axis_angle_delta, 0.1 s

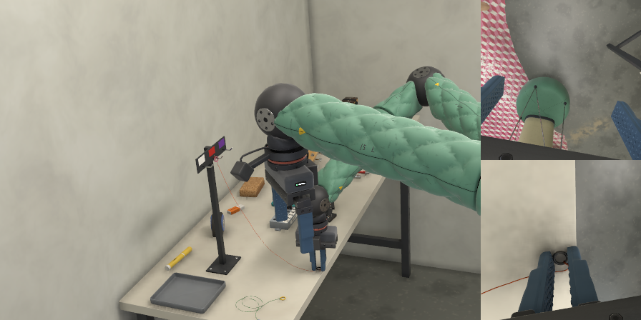R 499 -632 12, 0 0 -100, -85 52 0, 15. L 770 -4 515, 0 0 -100, 0 -100 0, 110. Camera 1086 964 1078, -22 -89 -39, -95 28 -11

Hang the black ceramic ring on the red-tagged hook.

right position: 0.0 0.0 -0.2; rotation: 0.64 0.59 0.50 0.2; gripper: 1.3
left position: 0.0 0.0 0.0; rotation: -0.73 -0.69 0.02 0.1
